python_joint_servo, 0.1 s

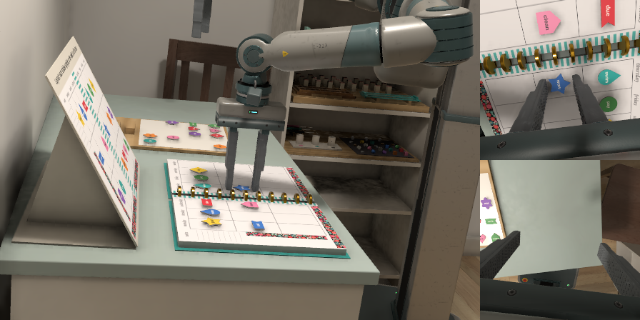R joints 100 16 -87 87 -81 96 -108, 625 -17 231, 0 0 -100, 0 -100 0, 128. L joints 99 94 -111 100 87 -77 -69, 405 668 27, 0 0 -100, 97 25 0, 41. Torso joints 679. Base. Camera 300 2033 478, 8 -96 -28, -99 -12 11
right.servo_j([1.746, 0.277, -1.516, 1.512, -1.409, 1.682, -1.893])
right.gripper.move(0.128)
left.servo_j([1.722, 1.644, -1.944, 1.746, 1.518, -1.350, -1.205])
left.gripper.move(0.041)
torso.move(0.679)
base.move(0.000, 0.000, 0.000)

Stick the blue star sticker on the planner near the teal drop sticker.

left.servo_j([1.728, 1.647, -1.932, 1.751, 1.519, -1.369, -1.204])
left.gripper.move(0.048)
